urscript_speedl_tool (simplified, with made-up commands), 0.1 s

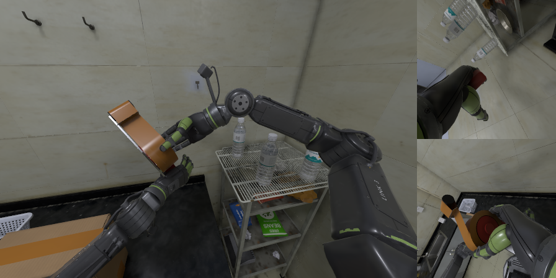R -122 168 311, -70 39 -61, -49 37 79, 96, tips 15 -7 124, 21 110 121, 4 109 124, -13 104 122, -28 103 103. L -129 320 432, -31 -1 95, -95 -1 -31, 74, tips -12 2 120, 17 -87 122, 4 -87 125, -12 -87 121, -27 -86 110. Base. Head -28 26. Camera 1468, 0 43 90, 100 0 0

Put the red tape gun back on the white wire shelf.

right: speedl(in_tool([0.000, 0.000, 0.000, 0.00, 0.00, 0.00]), a=5)
right: rq_move(24)
right: set_thumb([0.000, 0.000, 0.000])
right: set_index([0.000, 0.000, 0.000])
right: set_middle([0.000, 0.000, 0.000])
right: set_ring([0.000, 0.000, 0.000])
right: set_little([0.000, 0.000, 0.000])
left: speedl(in_tool([0.000, 0.000, 0.000, 0.00, 0.00, 0.00]), a=5)
left: rq_move(57)
left: set_thumb([0.000, 0.000, 0.000])
left: set_index([0.012, 0.035, 0.012])
left: set_middle([0.000, 0.000, 0.000])
left: set_ring([0.000, 0.000, 0.000])
left: set_little([0.000, 0.000, 0.000])
set_base([0.000, 0.000, 0.00])
set_head([0.00, 0.00])
